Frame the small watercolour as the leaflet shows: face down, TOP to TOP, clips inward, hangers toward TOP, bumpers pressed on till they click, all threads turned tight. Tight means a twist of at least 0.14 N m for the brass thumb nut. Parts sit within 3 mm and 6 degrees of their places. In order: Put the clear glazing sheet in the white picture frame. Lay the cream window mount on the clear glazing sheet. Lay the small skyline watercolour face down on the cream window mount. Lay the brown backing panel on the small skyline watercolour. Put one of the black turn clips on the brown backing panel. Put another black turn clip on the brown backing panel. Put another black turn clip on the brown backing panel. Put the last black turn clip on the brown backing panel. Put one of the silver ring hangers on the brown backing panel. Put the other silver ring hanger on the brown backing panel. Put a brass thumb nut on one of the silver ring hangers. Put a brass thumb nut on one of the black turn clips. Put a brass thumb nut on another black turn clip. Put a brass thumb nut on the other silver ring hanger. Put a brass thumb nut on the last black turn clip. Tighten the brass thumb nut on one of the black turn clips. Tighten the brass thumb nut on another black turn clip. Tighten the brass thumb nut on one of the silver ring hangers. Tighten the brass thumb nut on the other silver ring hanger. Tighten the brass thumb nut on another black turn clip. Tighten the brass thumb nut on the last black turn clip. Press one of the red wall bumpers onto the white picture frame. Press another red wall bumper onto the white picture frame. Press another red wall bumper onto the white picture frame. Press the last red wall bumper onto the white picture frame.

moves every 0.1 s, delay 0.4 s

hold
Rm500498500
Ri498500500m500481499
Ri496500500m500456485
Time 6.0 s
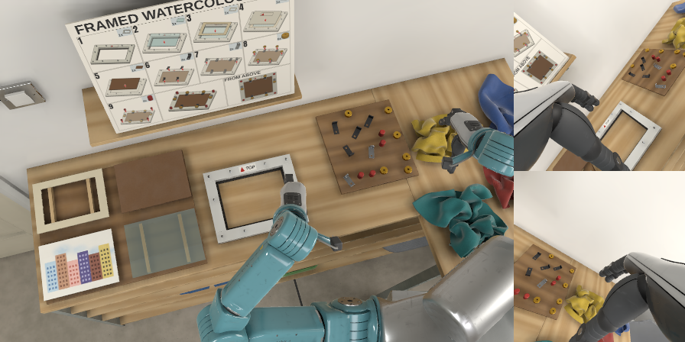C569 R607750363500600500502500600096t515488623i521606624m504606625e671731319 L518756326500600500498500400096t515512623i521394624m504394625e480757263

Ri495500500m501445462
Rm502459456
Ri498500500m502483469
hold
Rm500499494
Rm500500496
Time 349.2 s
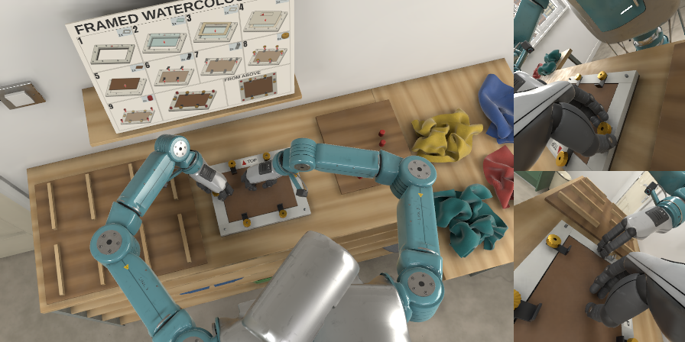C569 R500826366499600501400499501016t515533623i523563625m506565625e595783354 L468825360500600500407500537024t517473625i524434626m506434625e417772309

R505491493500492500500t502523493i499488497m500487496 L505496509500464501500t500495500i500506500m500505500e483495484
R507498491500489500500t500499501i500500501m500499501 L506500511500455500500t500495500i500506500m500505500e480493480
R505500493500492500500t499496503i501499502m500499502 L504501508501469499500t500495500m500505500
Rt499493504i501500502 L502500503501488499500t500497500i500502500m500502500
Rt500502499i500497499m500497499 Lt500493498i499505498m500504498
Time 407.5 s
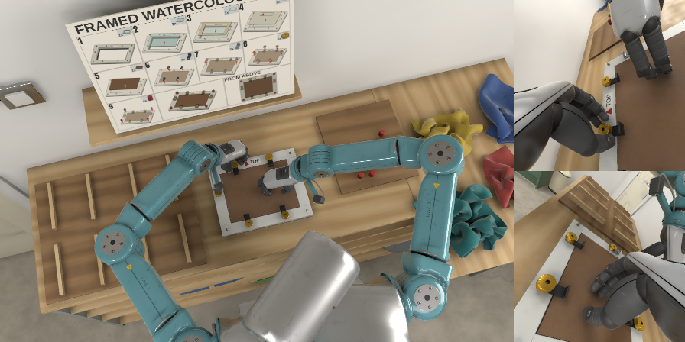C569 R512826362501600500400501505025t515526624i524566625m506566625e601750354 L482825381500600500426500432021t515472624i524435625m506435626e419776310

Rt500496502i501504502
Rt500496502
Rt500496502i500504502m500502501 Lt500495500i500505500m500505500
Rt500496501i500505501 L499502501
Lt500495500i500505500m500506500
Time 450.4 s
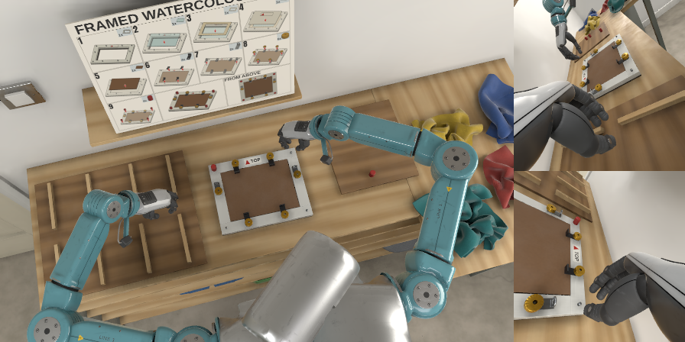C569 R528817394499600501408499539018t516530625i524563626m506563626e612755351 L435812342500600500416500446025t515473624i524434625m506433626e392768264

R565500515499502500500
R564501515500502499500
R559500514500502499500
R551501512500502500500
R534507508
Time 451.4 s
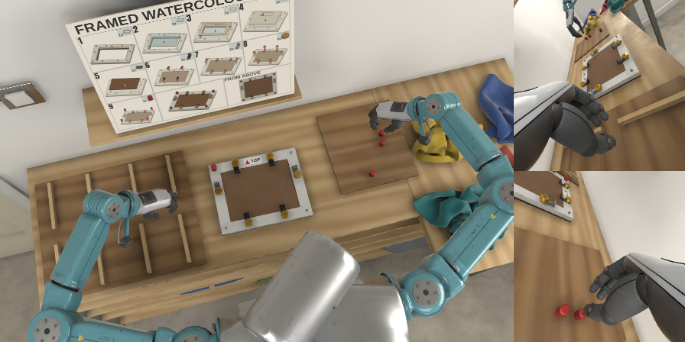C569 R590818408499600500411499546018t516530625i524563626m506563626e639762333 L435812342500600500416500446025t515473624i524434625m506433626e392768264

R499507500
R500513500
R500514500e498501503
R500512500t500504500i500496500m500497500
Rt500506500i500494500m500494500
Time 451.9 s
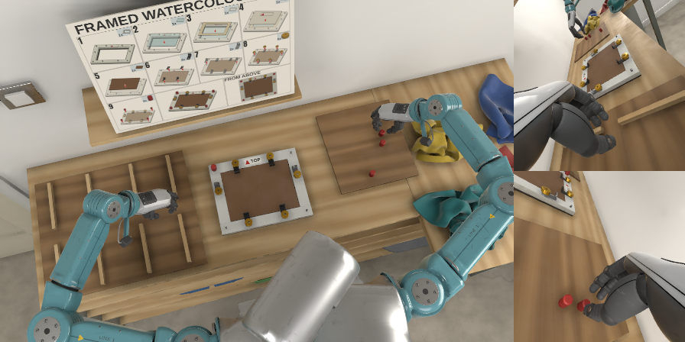C569 R592821408500600500411500546018t516530625i524563626m506563626e639763333 L435812342500600500416500446025t515473624i524434625m506433626e392768264

R500503500t499506500i500494500
Rt499506500i500493500m500494500
Rt500505499i499497499m500498499
Rt501511496i499495497m500496497
Rt502517493i498493496m500493495
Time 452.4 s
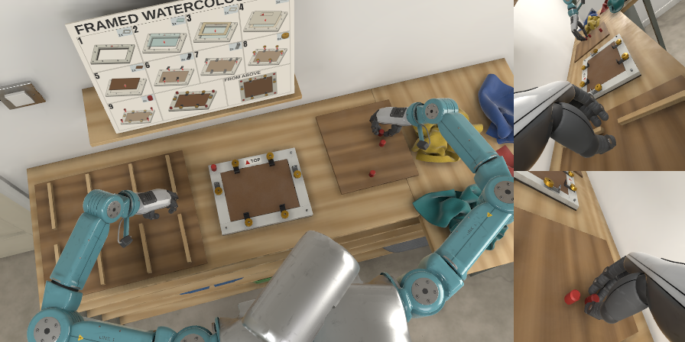C569 R592826408500600500411500546011t516534625i524559626m506559626e638764334 L435812342500600500416500446025t515473624i524434625m506433626e392768264

hold
hold
Ri498492497
R500497500
R499487499
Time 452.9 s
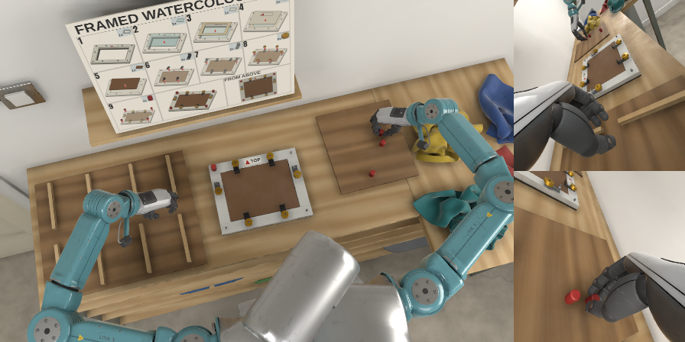C569 R592827408500600500411500546007t516536624i524558625m506558625e638764334 L435812342500600500416500446025t515473624i524434625m506433626e392768264

R495476497
R483476489500499500500
R470484480
R457493472500499500500
R448498467500498501500e499493501
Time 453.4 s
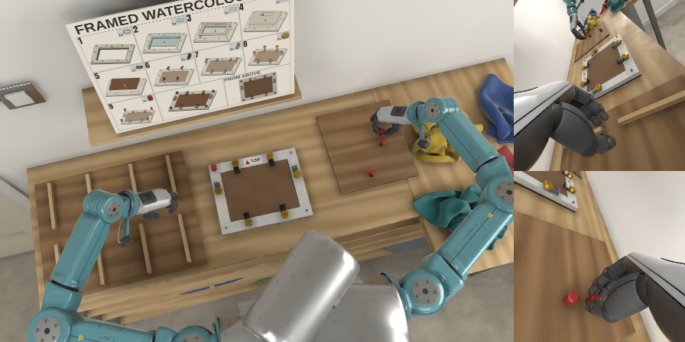C569 R592823408500600500411500546007t516536624i524558625m506558625e638764334 L435812342500600500416500446025t515473624i524434625m506433626e392768264

R444500464499497501500
R443500464
R443500463500498500500
R443500463500498500500
R444500463500498501500e474491521
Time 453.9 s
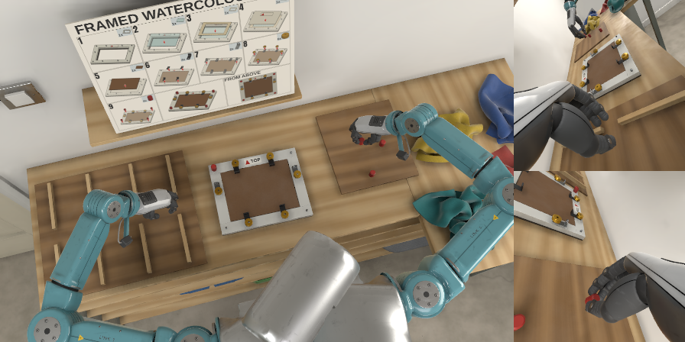C569 R571817395500600501410500544007t516536624i524558625m506558625e640760332 L435812342500600500416500446025t515473624i524434625m506433626e392768264

R444500464499498501500
R444500464499498501500
R444500464500498500500
R444500463500498500500e452496524
R443500463e447496522
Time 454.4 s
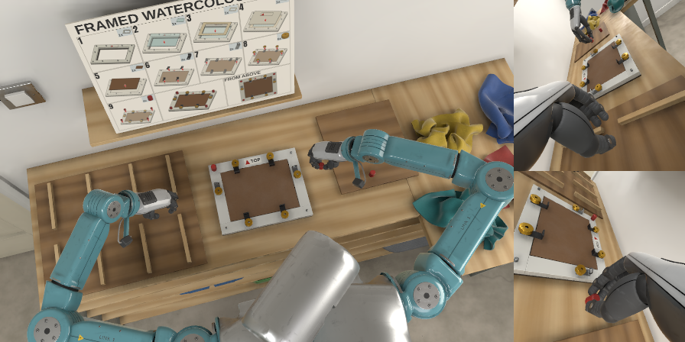C569 R541817376500600501408500540007t516536624i524558625m506558625e631757340 L435812342500600500416500446025t515473624i524434625m506433626e392768264

R443500464500498501500e442498518
R444500464500498501500
R444500464500498501500
R445500464
R449500467500498500500e442502499
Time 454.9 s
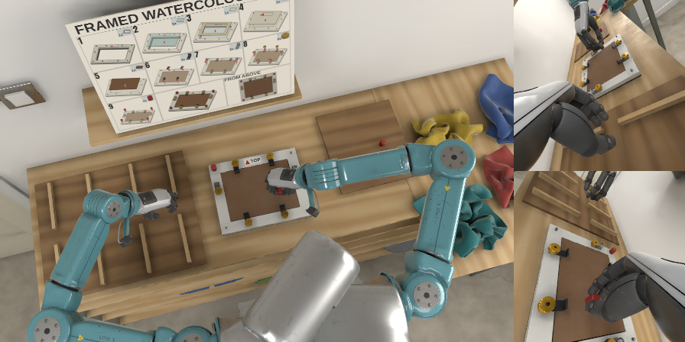C569 R511818357501600500407501537007t516536624i524558625m506558625e608754353 L435812342500600500416500446025t515473624i524434625m506433626e392768264

R456501471e449500495
R471506481500499501500e466504495
R485511490
R495509497
L500500500
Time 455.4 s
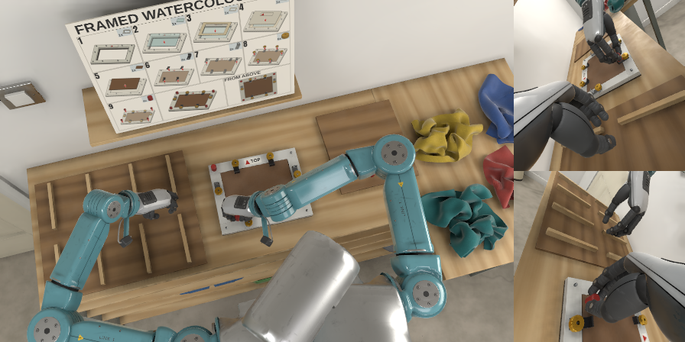C569 R483818339501600500406501534007t516536624i524558625m506558625e575755357 L434812342500600500416500446025t515473624i524434625m506433626e392768264

hold
hold
hold
R500500500
R500501500
R501504500
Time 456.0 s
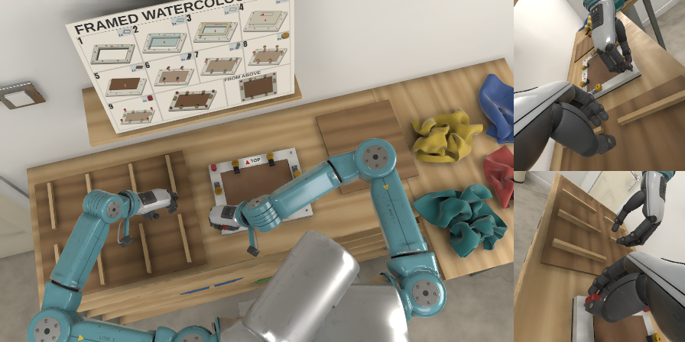C569 R476821335500600500406500533007t516536624i524558625m506558625e566757356 L434812342500600500416500446025t515473624i524434625m506433626e392769264

R502505500
R501505501
R499504502
R499504501
R500505500
R500507500
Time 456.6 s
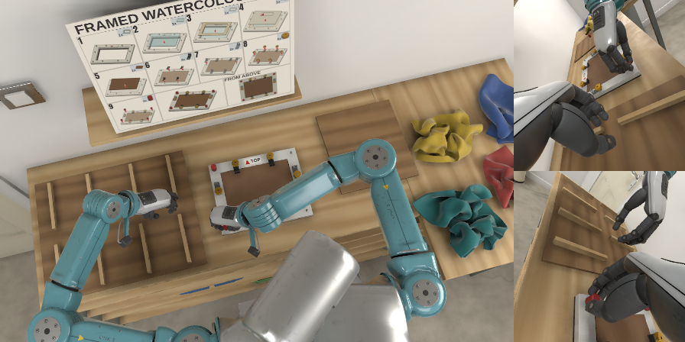C569 R477822335500600500406500533007t516536624i524558625m506558625e566758356 L434812342500600500416500446025t515473624i524434625m506433626e392769264

R500508500
R501509500
R501510500i499493498m499494498
R501510500
hold
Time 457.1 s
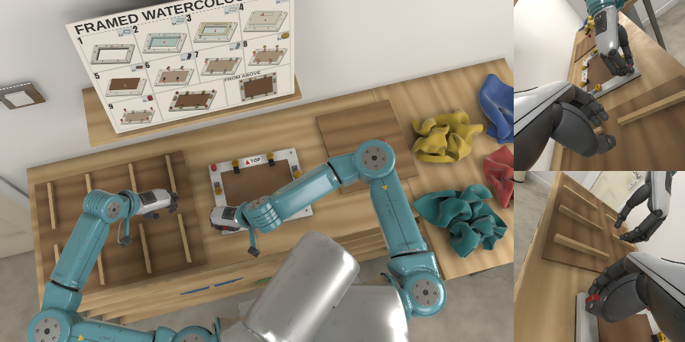C569 R477824335499600500406499533007t516536624i524557625m506558624e566760356 L435812342500600500416500446025t515473624i524434625m506433626e392769264

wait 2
R500504501t501508498i499497499m500497499
R499500501t500499500i499500500m500499500
R499499500i500501500m500501500
R500499500t500499500i500502500m500502500
R500496500t500499500i500502500m500503500
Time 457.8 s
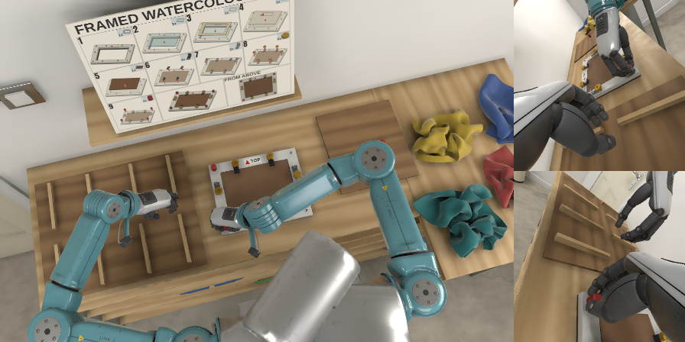C569 R477825335499600501406499533006t516536624i524557625m505557624e566761356 L435812342500600500416500446025t515473624i524434625m506433626e392769264

R501492501t500498500i500503500m500503500
R505485502
R513480505m500501500e516483502
R530485512500501500500i500502500e530485503
R546494518500502500500m501501500e550493505
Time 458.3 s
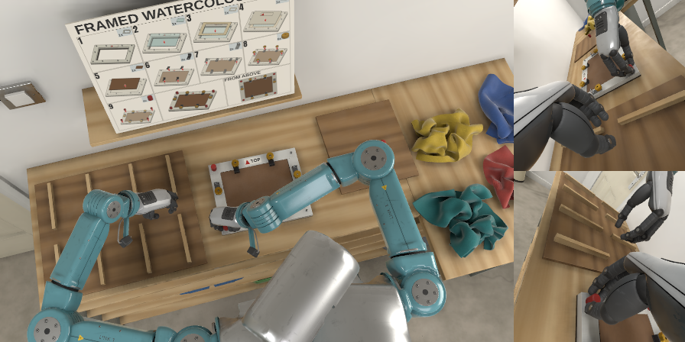C569 R476824335500600500406500533012t516533624i524559625m505560625e566760356 L434812342500600500416500446025t515473624i524434625m506433626e392769264

R557500522500502499500t500499500e560497502
R561500524500502499500m501501501e565496496
R562500524499502499500
R562500524499503500500m500501500
R562500525
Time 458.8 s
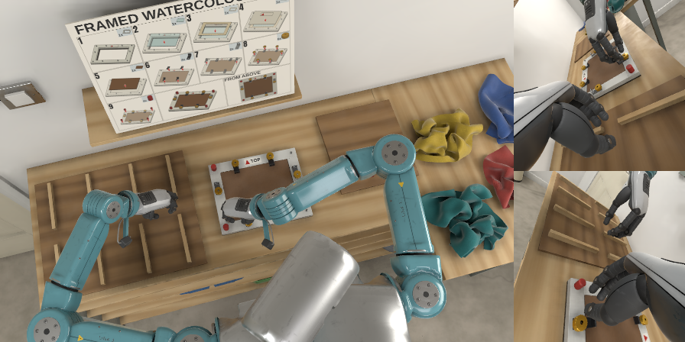C569 R488817340499600501406499535016t515531624i524562625m506562625e579755357 L434812342500600500416500446025t515473624i524434625m506433626e392768264

R562500525500502499500e562500470
R562500524500503499500e559499464
R562500524
R562500525500502499500
R562501525500503499500
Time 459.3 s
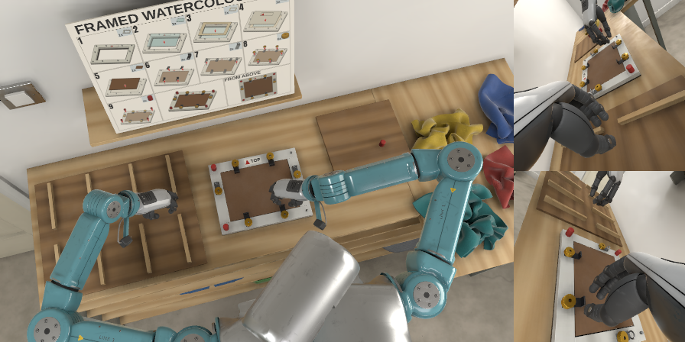C569 R521817352499600500408499539017t515531624i524563625m506563625e615755350 L434812342500600500416500446025t515473624i524434625m506433626e392768264

R562500525500503499500
R562500524500502499500
R557500522500502499500
R549501519
R532507513
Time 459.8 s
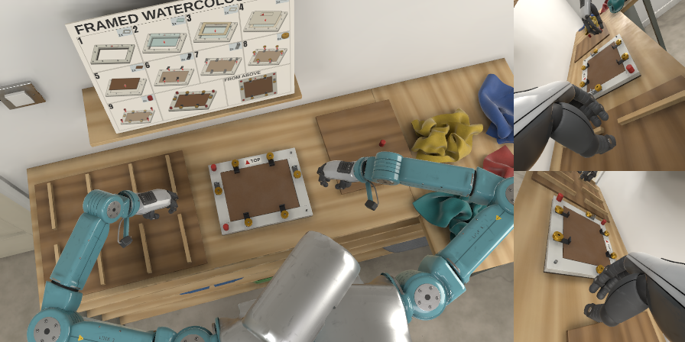C569 R554817365499600500410499543017t515531624i524563625m506563625e642758329 L435812342500600500416500446025t515473624i524434625m506433626e392768264

R516513506
R505510502
R501504501
R500501501500501500500
hold
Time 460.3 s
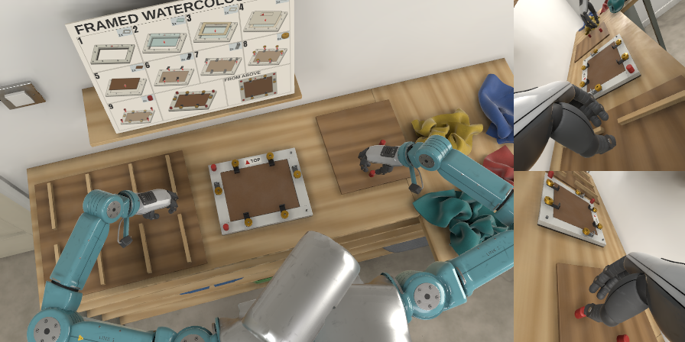C569 R581818375500600500411500546017t515531624i524563625m506563625e652762314 L435812342500600500416500446025t515473624i524434625m506433626e392768264

hold
R499506499
R499512498
R499514499
R500511500t500502500i500497500m500498500
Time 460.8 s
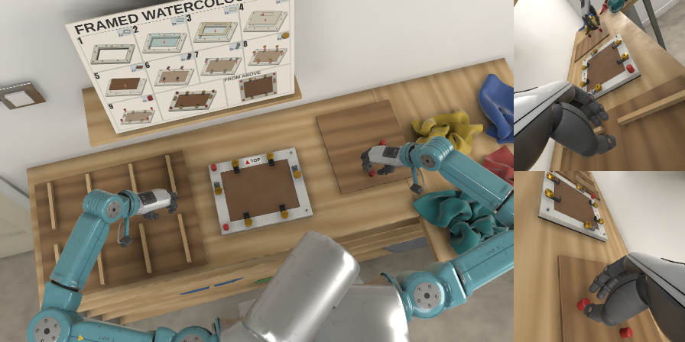C569 R582821376500600500411500546017t515531624i524563625m506563625e652762314 L434812342500600500416500446025t515473624i524434625m506433626e392768264

R500507500t500504500i500495500m500496500
Rt500504500i500495500
Rt500504500i499494500m500496500
Rt500499500i499494500m500496500
Rt500503499i499498499m500499499
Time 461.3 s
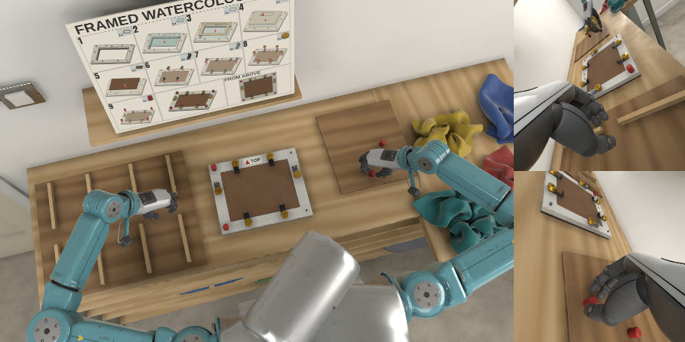C569 R582826375500600500411500546017t515531624i524562625m506563625e651763315 L434812342500600500416500446025t515473624i524434625m506433626e392768264

Rt501510497i499497498m500498498
Rt502517494i499496497m500496497
Ri499494498m500495498
Ri498492497m499493497
R500498500t501513496
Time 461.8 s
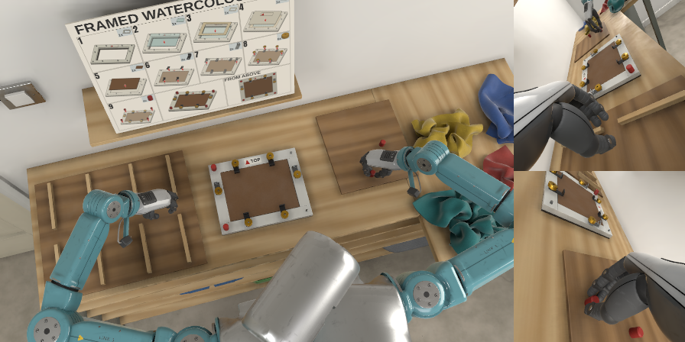C569 R582826375500600500411500546010t515532625i524556626m506558625e651763315 L434812342500600500416500446025t515473624i524434625m506433626e392768264

R498488500
R495477501
R483477505500499500500
R469484509500497500500e486489526
R454492513500496500500e475485539
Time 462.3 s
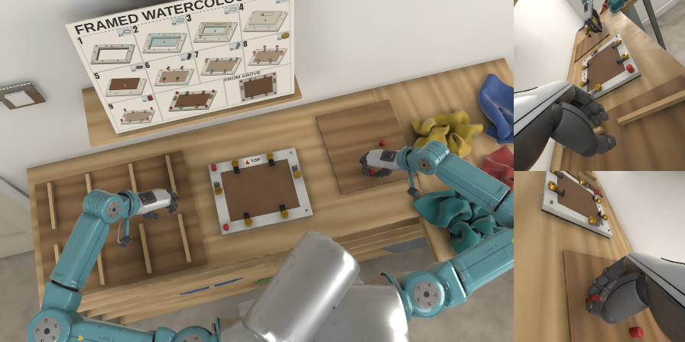C569 R582826375500600500411500546007t516536623i524558625m506559624e651763315 L434812342500600500416500446025t515473624i524434625m506433626e392768264

R445497516500496500500e467485545
R440500516500496500500
R439500516500496500500
R438500516501496500500
R439500516501496500500e449494535
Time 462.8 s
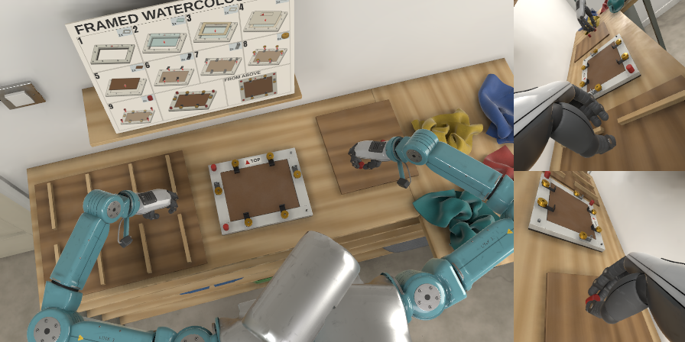C569 R570817379500600500410500543007t515536624i523557625m506559624e646759324 L435812342500600500416500446025t515473624i524434625m506433626e392768264

R444501515500496501500e451496528
R453501514500497501500
R470506509
R485512504501499500500
R495509502
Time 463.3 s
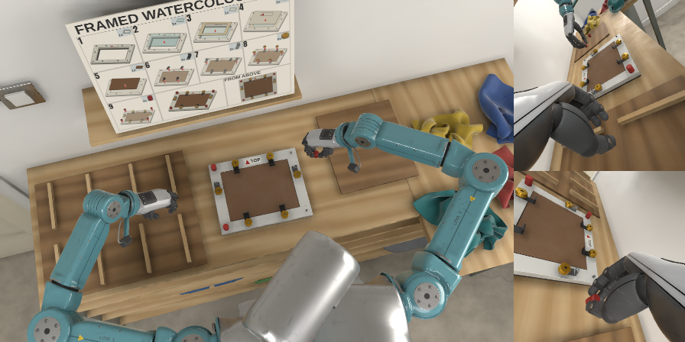C569 R538817387501600500407501536007t515536624i523557625m506559624e622754347 L435812342500600500416499446025t515473624i524434625m506433626e392768264

hold
Rt500513496m500494498
hold
hold
R501502499
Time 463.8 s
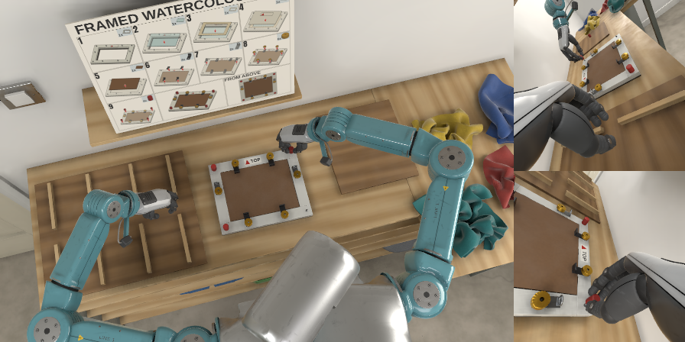C569 R523821392501600500406501533007t515536624i523557625m506559624e608756353 L435812342500600500416500446025t515473624i524434625m506433626e392768264

R502504498
R501505500
R500505501
R499505501
R500505500
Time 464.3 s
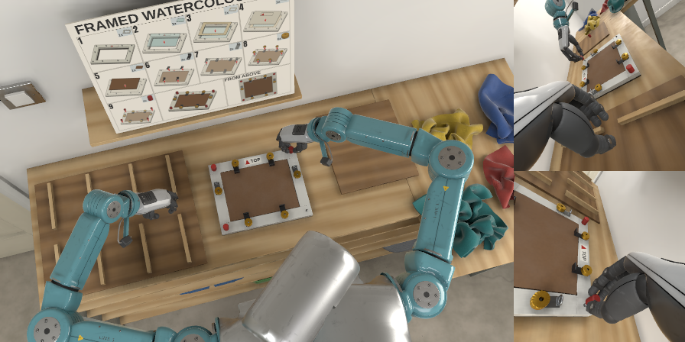C569 R523821392500600500406500533007t514536624i523557625m506559625e608756353 L434812342500600500416500446025t515473624i524434625m506433626e392768264

R500506500
R500507500
R500508500
R500510500
R500511500
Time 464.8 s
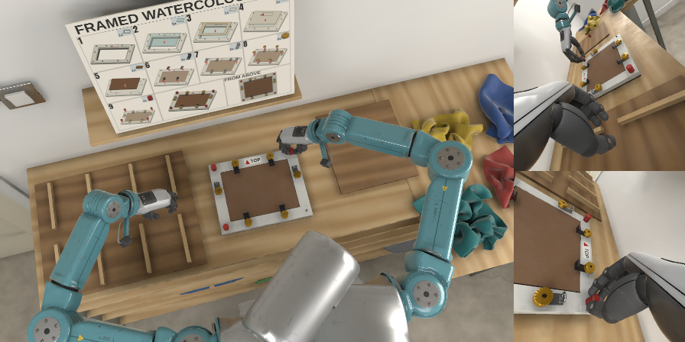C569 R523824392501600500406501533007t514536624i523557625m506559625e608757353 L434812342500600500416500446025t515473624i524434625m506433626e392768264

hold
R501509500i499495498
hold
hold
R500504500t501507498i500497499m500498499
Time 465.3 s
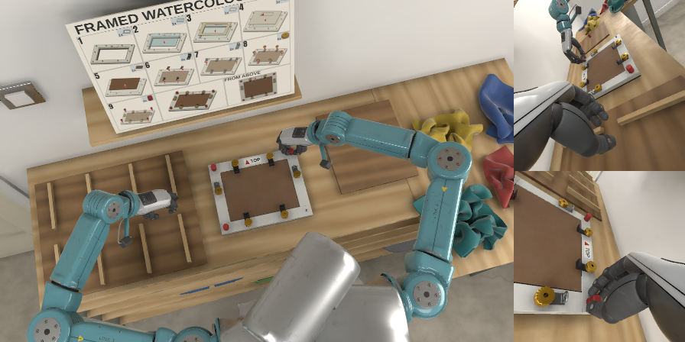C569 R523825392500600501406500533007t514535624i523556625m506558624e608758353 L435812342500600500416500446025t515473624i524434625m506433626e392768264

R500500501t500499500i500499500m500499500
R499499501i500501500m500501500
R500499500t500499500i499502500m500502500
R500496500t500499500i500503500m500503500
R501492500t500498500
R506485501i500502500
R515481502500501500500i500501500e514490494
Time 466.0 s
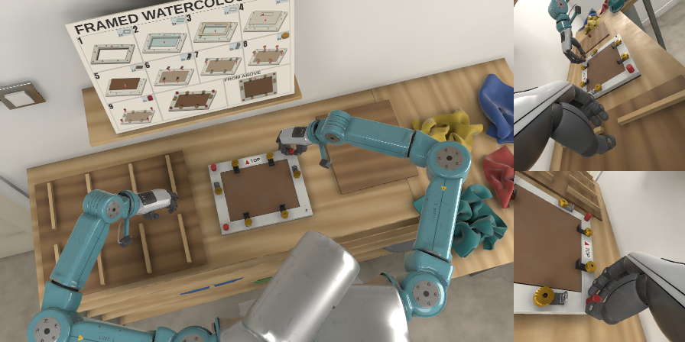C569 R523824392501600500406501533010t515533624i524556625m506559624e608758353 L434812342500600500416500446025t515473624i524434625m506433626e392768264

R532486504500502500500i500502500e525492489
R548495506500503500500i500502501m500501501e535500484
R559500507500504500500i500502501e542506478
R564501508500504500500t501499500i500502500e540507476
R565500508499504500500i500501500m501501500e538506473
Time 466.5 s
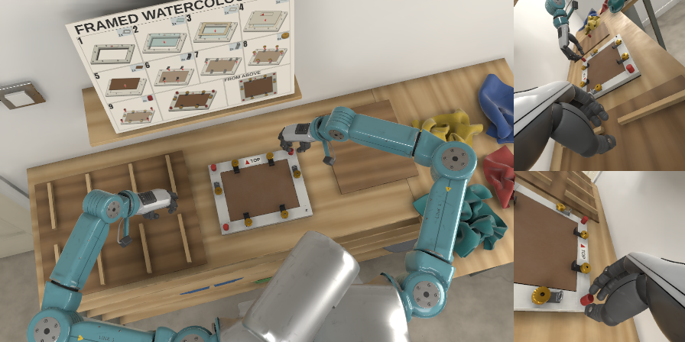C569 R526819392500600500406500534015t514531624i523560625m506561624e611756352 L434812342500600500416500446025t515473624i524434625m506433626e392768264

R565500508499504500500e534508473
R565501508500504500500e529507474
R564501509500503500500e525505474
R559500507500503500500
R551502506499503500500
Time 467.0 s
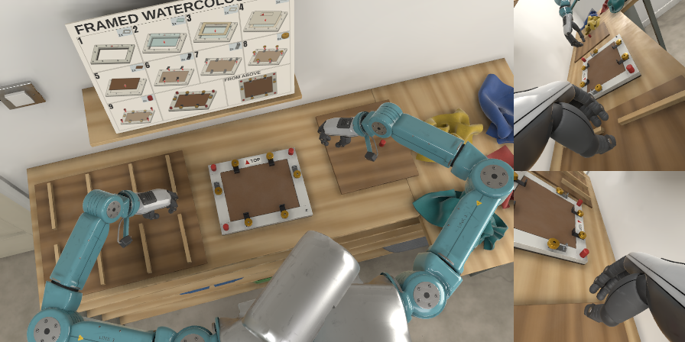C569 R556817396500600500408500540017t515530624i524563625m506563625e631757340 L434812342500600500416500446025t515473624i524434625m506433626e392768264

R533508504
R516513502500501499500
R505510501
hold
hold
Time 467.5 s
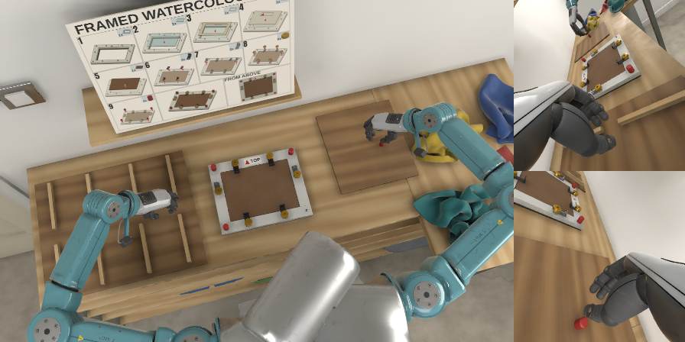C569 R588818399499600500411499546018t515530624i524563626m507563625e643761328 L435812342500600500416500446025t515473624i524434625m506433626e392768264

hold
R499506500
R498512499
R499514499
R500511500t500503500i500497500m500497500
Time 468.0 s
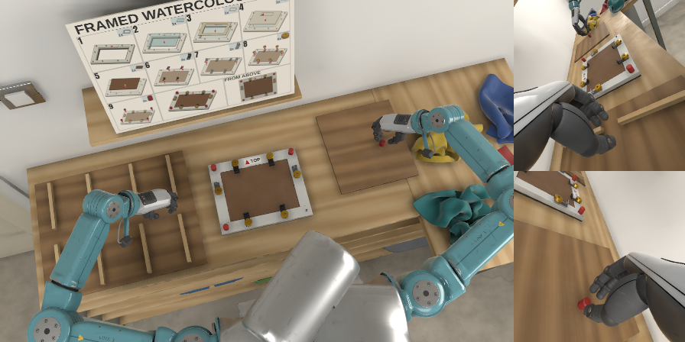C569 R592821400500600500411500546018t515530624i524563626m507563625e644762327 L434812342500600500416500446025t515473624i524434625m506433626e392768264

R500506500t500505500i500495500m500495500
Rt500505500i500494500
Rt500505500i500494500m500495500
R500500500t500501500i500499500m500499500
Rt501507498i499497499m499497499
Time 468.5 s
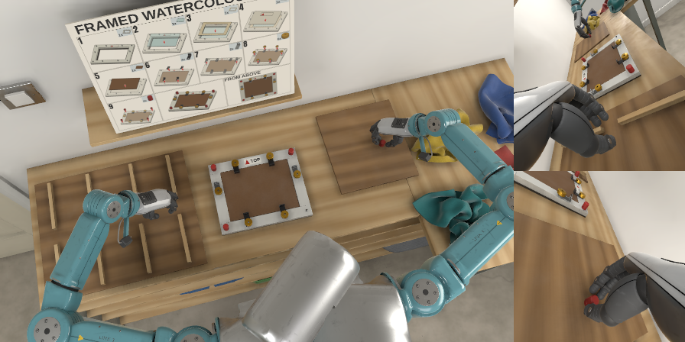C569 R592827400500600500411500546015t515531624i524562626m507562625e643763328 L434812342500600500416500446025t515473624i524434625m506433626e392768264

Rt501513495i499495497m499495497
Rt502516494i499492497m499493496
Rt501515495
Ri498492497m500492497
R500498500
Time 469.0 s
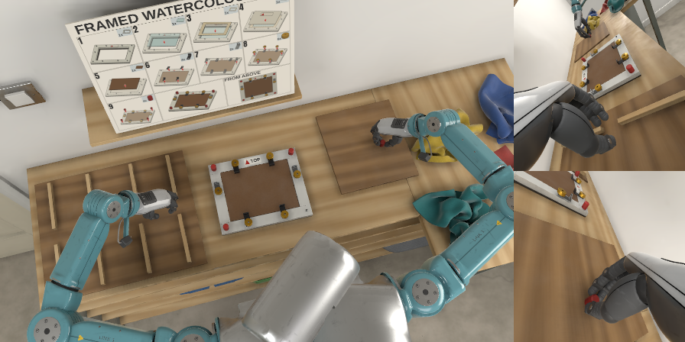C569 R592827400500600500411500546009t515534625i524558626m506559626e643763328 L434812342500600500416500446025t515473624i524434625m506433626e392768264

R499488499
R495477496
R485477487
R474484477500498500500
R463492467499497500500e503494496
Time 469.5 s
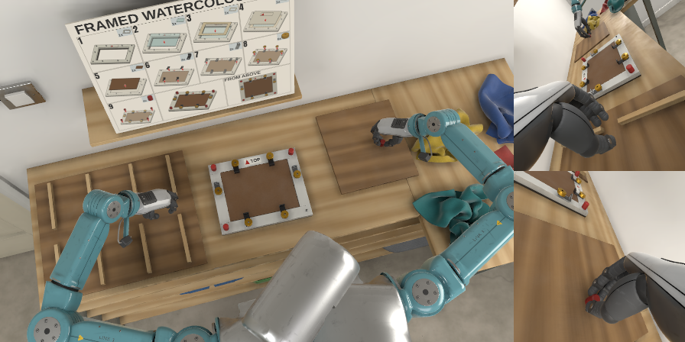C569 R592826400500600500411500546007t515535624i524557625m506558625e643763328 L434812342500600500416500446025t515473624i524434625m506433626e392768264

R455497460499497500500
R451500456500497500500
R451500455500496500500
R451500455500496500500
R450500456499497501500e486493517
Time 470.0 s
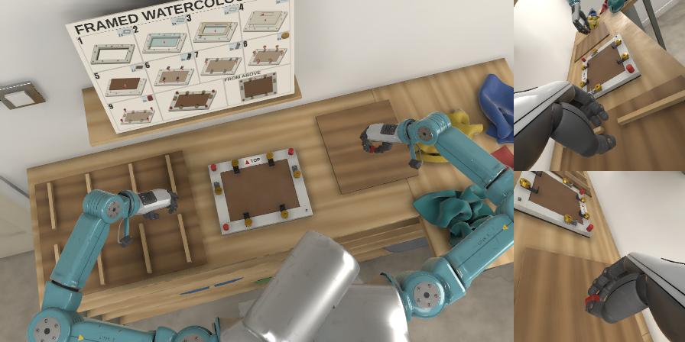C569 R579818389500600500410500544007t515535624i524557625m506558625e645761325 L435812342500600500416500446025t515473624i524434625m506433626e392768264

R450500456499497501500
R452500456500497501500
R456501459500497500500
R461501466499497501500
R474506477e476499519
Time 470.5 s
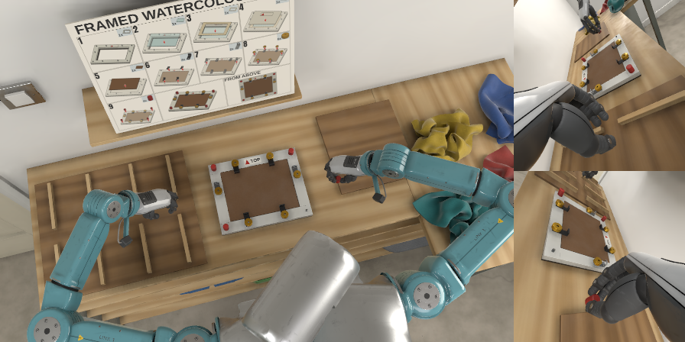C569 R553817365500600500408500538007t515535624i524557625m506558625e642759329 L434812342500600500416500446025t515473624i524434625m506433626e392768264

R487511488e487502510
R496509496
R499503499
hold
hold
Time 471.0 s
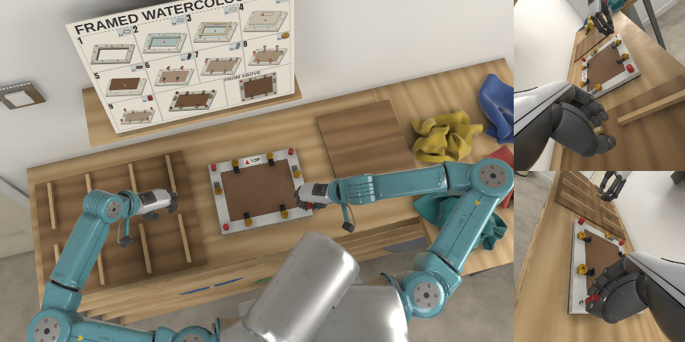C569 R534819348500600500406500534007t515535624i524557625m506558625e629757342 L434812342500600500416500446025t515473624i524434625m506433626e392768264

hold
hold
R501502499
R502504499
R501504500
R499504501
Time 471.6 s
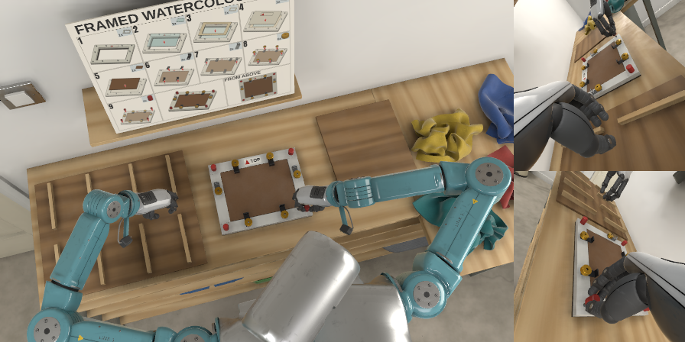C569 R533821348500600500406500534007t515535624i524557625m506558625e627758343 L435812342500600500416500446025t515473624i524434625m506433626e392768264

R499505501
R500505500
R500506500
R500507500
R500508500
